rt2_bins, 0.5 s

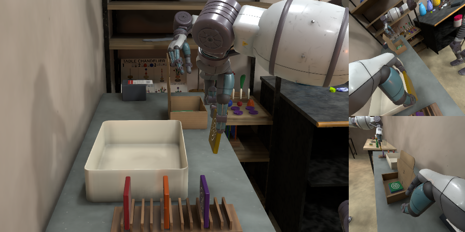R 762 -350 160, -32 29 -90, 53 85 9, 17, tips 21 32 153, 23 84 155, 8 54 93. L 632 441 212, -2 1 -100, -15 99 1, 53, tips 22 -9 153, 22 -108 155, 9 -56 79. Base. Camera 650 1313 504, 9 -94 -32, -100 -10 1

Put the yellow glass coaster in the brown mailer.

0 128 128 128 128 128 128 219 128 128 128 128 128 128 128 128 128 140 39 126 131 104 129 175 128 128 128 128 128 128 128 128 128 128 128 128
